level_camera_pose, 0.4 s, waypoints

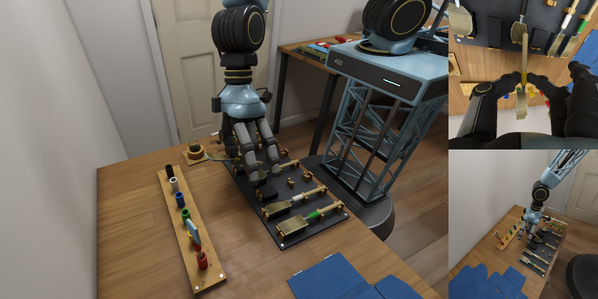R 18 369 415, -2 95 -30, 55 -24 -80, 6, tips 0 -15 175, 30 96 176, 0 15 177, -30 95 176. Camera 495, -3 64 77, 100 4 0
R504592354498595470555476420006t500500500i500500500m500500500r500500500

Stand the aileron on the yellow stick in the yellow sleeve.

R497587341475585455564480426000t500521489i500499500m500467482
